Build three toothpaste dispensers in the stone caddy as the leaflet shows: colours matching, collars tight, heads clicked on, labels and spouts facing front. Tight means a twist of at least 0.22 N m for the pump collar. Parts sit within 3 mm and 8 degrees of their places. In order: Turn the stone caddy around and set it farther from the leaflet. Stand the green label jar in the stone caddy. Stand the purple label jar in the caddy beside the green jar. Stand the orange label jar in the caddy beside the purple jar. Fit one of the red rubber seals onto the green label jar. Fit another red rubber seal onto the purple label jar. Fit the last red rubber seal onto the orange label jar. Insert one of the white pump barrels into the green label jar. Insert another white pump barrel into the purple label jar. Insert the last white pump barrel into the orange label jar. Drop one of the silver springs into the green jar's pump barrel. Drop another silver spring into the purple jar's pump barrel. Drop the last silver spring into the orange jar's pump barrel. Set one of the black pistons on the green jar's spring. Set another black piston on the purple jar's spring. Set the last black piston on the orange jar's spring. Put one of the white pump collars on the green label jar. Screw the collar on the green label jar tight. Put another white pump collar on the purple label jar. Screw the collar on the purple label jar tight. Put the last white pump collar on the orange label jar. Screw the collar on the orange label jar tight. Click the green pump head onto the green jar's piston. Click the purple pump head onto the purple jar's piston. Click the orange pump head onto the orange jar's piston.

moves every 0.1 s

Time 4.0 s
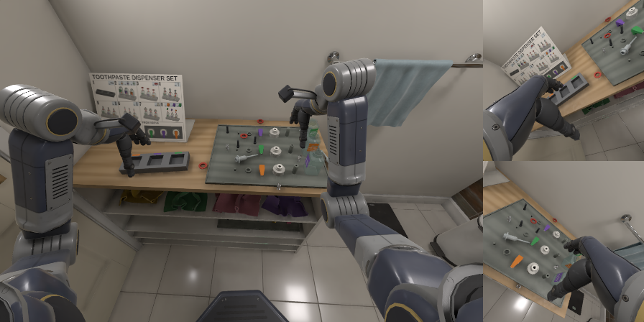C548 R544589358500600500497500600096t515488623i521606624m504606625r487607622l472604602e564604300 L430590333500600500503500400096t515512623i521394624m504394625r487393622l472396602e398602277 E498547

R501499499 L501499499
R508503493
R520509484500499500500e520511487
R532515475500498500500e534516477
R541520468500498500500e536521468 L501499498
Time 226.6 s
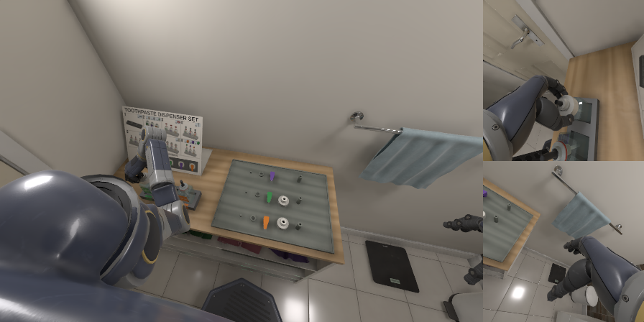C550 R623609272500600500536500593096t515488623i521606624m504606625r487607622l472604602e589625223 L396660357500600500592500538040t515481624i524426625m506426625r490457556l478458551e450626296 E526550

L500503499
hold
hold
L500500499500512499500
L500501499500525499500
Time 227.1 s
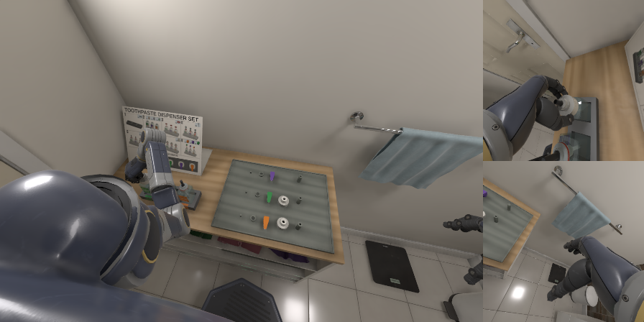C550 R623609273500600500536500593096t515488623i521606624m504606625r487607622l472604602e589625222 L395660357501600500596499526040t515481624i524426625m506426625r490457556l478458551e450627294 E526550

L500501499501537500500
L500501499501545500500
L500501499500549500500
L500501500500550500500
L500501500501549500500
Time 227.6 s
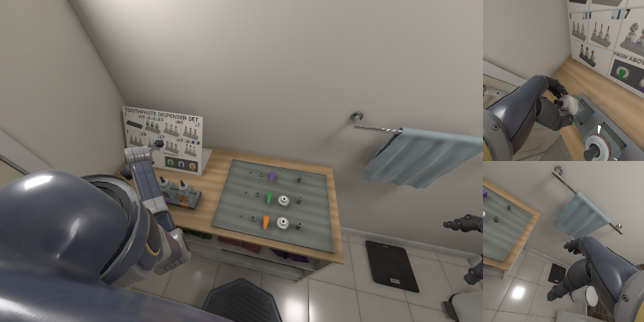C550 R623609273500600500536500593096t515488623i521606624m504606625r487607622l472604602e589625223 L395661358501600499583499444040t515481624i524426625m506426625r490457556l478458551e451633278 E526550

L500501499501548500500
L501501499501548500500
L501501499501548500500
L500501499501549500500e478494509
L500501500500550500500
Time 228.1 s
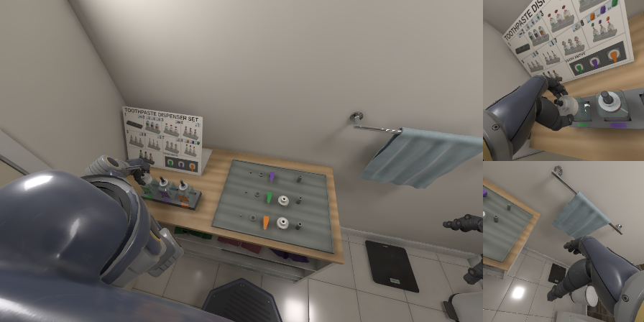C550 R623610273500600500536500593096t515488623i521606624m504606625r487607622l472604602e589625223 L395661358500600499506499400040t515481624i524426625m506426625r490457556l478458551e446632278 E526550

L500502500500550499500
L500501500501550499500
L500501499501550499500
L501501499500550500500
L501501499500549500500
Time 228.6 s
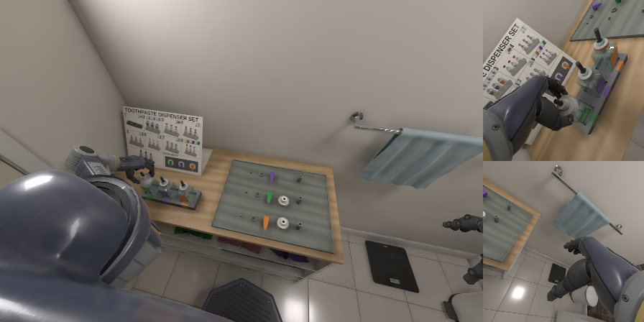C550 R623610273500600500536500593096t515488623i521606624m504606625r487607622l472604602e589625223 L396661358499600500422499437040t515481624i524426625m506426625r490457556l478458551e427622290 E526550

L501501499500549499500
L501501499500550499500
L501501499500548500500
L501501498500532500500
L501500498500513500500
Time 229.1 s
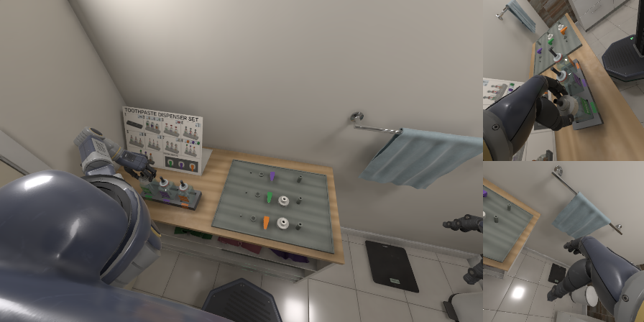C550 R623610273500600500536500593096t515488623i521606624m504606625r487607622l472604602e589625222 L396661358500600501400500508040t515481624i524426625m506426625r490457556l478458551e415604304 E526550

hold
hold
L501501499499499500500t501488498i499505500m500506499
L501501499499496500500t500498500i500501500m500501500
L501501499500489500500t500501500i500499500m500499500
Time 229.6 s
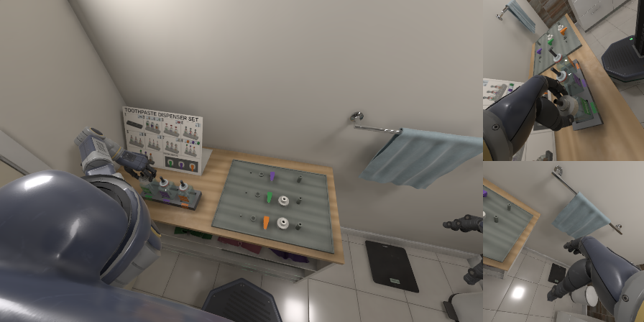C550 R623610273500600500536500593096t515488623i521606624m504606625r487607622l472604602e589625223 L396661358500600500400500504042t515483625i524425625m506426625r490457556l478458551e414603304 E526550

L501501499500481500500t500502500i500497500m500497500
L500501499500466500500t501503500i500496500m500496500
L500500499500453500500t501506500i500494500m500494500r500501501l500501501
L500499497500448500500i500496500r500502504
L500498498500448500500t500503500r500501503l501502505
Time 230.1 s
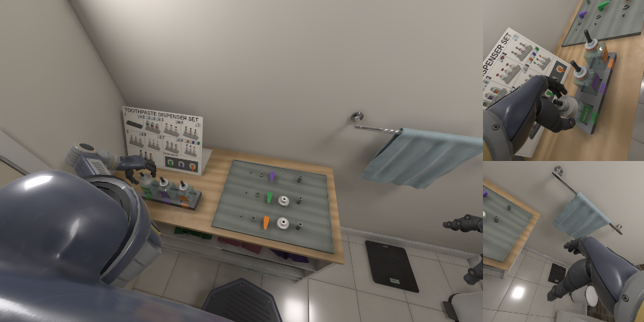C550 R623609273500600500536500593096t515488623i521606624m504606625r487607622l472604602e590625223 L396662357500600500426500433055t515489625i524419625m506419625r490459559l478459552e424620292 E526550

L501499499500448500500t499500500i499499500r500501507l501501503
L501499499500448500500t500499500r500501505l501501506
L500499499500448500500t500499500r500501505
L499499499500448500500l500501504
L500500499500449500500
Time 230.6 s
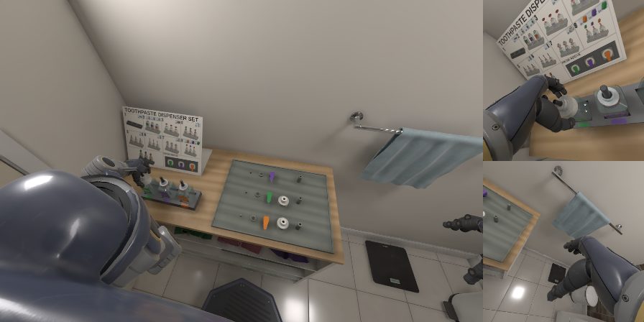C550 R623610273500600500536500593096t515488623i521606624m504606625r487607622l472604602e589625223 L395661357501600499516499401055t515488625i523418625m506419625r490460566l479461559e444632279 E526550

L501500500500450500500
L500499500500450501500e520504497
L499499500500450501500e519501508
L500500500499450500500
L501500500499449500500
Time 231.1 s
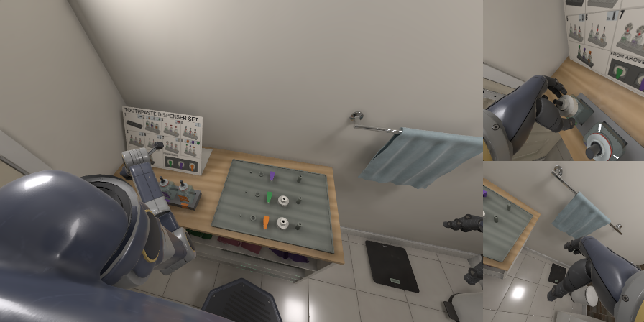C550 R623609273500600500536500593096t515488623i521606624m504606625r487607622l472604602e589625223 L395661357501600500590499456055t515488625i523418625m506419625r490460566l478461560e454633278 E526550

L500500500499448500500
L500500500499447500500
L500500500499447500500
L501499500499449500500
L501499500498466500500
